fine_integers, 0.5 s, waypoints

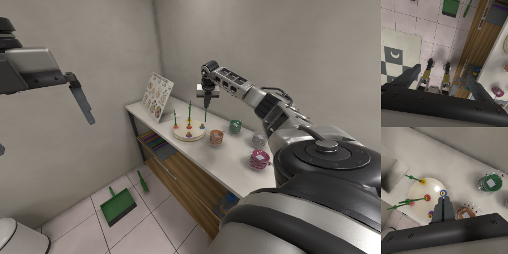R 500 -586 201, 24 -29 -93, -76 -66 1, 2. L 404 -14 373, 0 0 -100, 0 -100 0, 110. Base. Head -45 35. Camera 102 -62 504, 58 -58 -57, -71 -71 0
50034,-58607,20149,26666,-12148,5182,231,40365,-1388,37274,31415,21,2,11000,0,0,0,-7853,6095

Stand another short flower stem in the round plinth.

49977,-58599,19187,26658,-12178,5205,33,40360,-1374,37270,31414,21,-3,11000,-12,1,0,-7853,6095
